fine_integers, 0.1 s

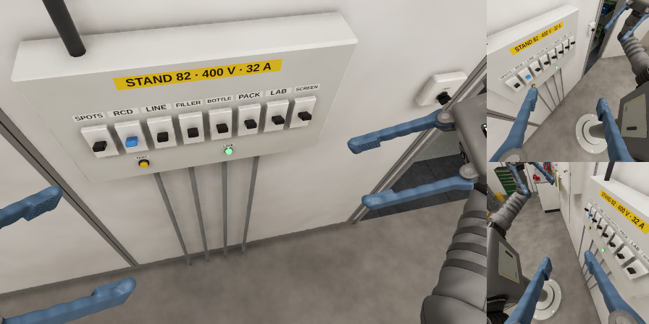R 318 -225 1403, 36 72 -59, 92 -36 12, 71. L 368 143 1426, 32 -67 -66, -94 -33 -12, 124. Camera 198 47 1769, 47 -27 -84, -44 -90 4
31752,-22546,140275,-20100,-14631,-11173,7073,36849,14286,142603,20505,-15410,10225,12400

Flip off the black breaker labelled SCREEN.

35020,-23752,138080,-22101,-12459,-11760,3073,36852,14278,142601,20511,-15412,10221,12400
